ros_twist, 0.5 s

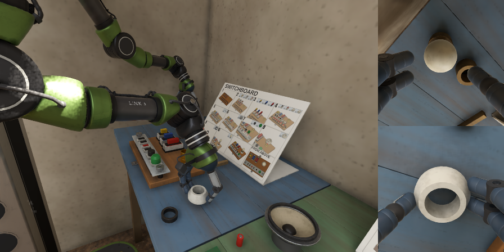R 335 -244 857, 0 0 -100, -34 94 0, 50, tips 0 -33 145, 12 34 147, -12 33 146. L 635 340 926, 0 0 -100, 57 -82 0, 55, tips 0 37 146, 12 -35 146, -12 -36 147. Base. Camera 73 -599 1226, 49 79 -36, 85 -52 3

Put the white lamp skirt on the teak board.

right_twist: {linear: {x: 0.065, y: 0.195, z: 0.089}, angular: {x: 0.01, y: 0.01, z: 0.11}}
right_gripper: {position: 0.034}
right_thumb: {thumb_x: 0.000, thumb_y: 0.000, thumb_z: 0.000}
right_index: {index_x: 0.000, index_y: 0.000, index_z: 0.000}
right_middle: {middle_x: 0.000, middle_y: 0.000, middle_z: 0.000}
left_twist: {linear: {x: 0.000, y: 0.000, z: 0.000}, angular: {x: 0.00, y: 0.00, z: 0.00}}
left_gripper: {position: 0.055}
left_thumb: {thumb_x: 0.000, thumb_y: 0.000, thumb_z: 0.000}
left_index: {index_x: 0.000, index_y: 0.000, index_z: 0.000}
left_middle: {middle_x: 0.000, middle_y: 0.000, middle_z: 0.000}
cmd_vel: {linear: {x: 0.000, y: 0.000}, angular: {z: 0.000}}
